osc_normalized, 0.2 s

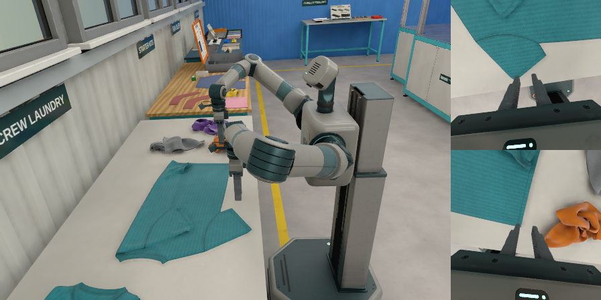R 501 -247 933, 0 0 -100, 2 -100 0, 30. L 408 229 933, 0 0 -100, -2 -100 0, 30. Base. Camera 361 1222 1632, 7 -89 -46, -100 -5 -6

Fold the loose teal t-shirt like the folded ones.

[-0.012, 0.022, -0.005, 0.001, 0.000, 0.138, 0.53, -0.008, 0.035, -0.002, 0.000, 0.000, -0.138, 0.53, 0.000, 0.000, 0.000]
